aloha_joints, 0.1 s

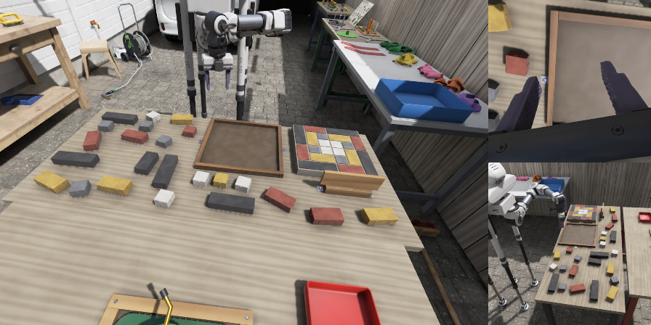R joints -82 105 76 125 69 93 116, 597 105 1004, -1 0 -100, -33 94 0, 66. Torso joints 614. Base. Camera 1476 270 1405, -74 -3 -68, -9 99 6
[-1.431, 1.841, 1.320, 2.179, 1.203, 1.620, 2.017, 0.60, 0.614, 0.000, 0.000, 0.000]

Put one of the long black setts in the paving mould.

[-1.314, 1.893, 1.356, 2.216, 1.182, 1.543, 1.720, 0.52, 0.614, 0.000, 0.000, 0.000]
